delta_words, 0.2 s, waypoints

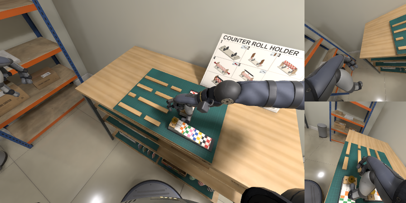R 102 455 288, -22 96 -18, -69 -2 73, 33, tips 16 14 109, 15 80 110, 7 43 74, -10 40 66, -21 39 60. L -436 290 298, 0 100 0, 6 0 -100, 44, tips 15 -17 124, 24 -76 125, 6 -76 125, -10 -40 67, -21 -39 60. Base. Head -3 51. Camera 560, 0 78 63, 100 0 0

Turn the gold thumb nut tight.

R up 2 tipaway 0 open 1t500500500i500500500m500500500r500500499l500500500 L right 0 close 7t500499500i500504500m500504500r500500499l500500499
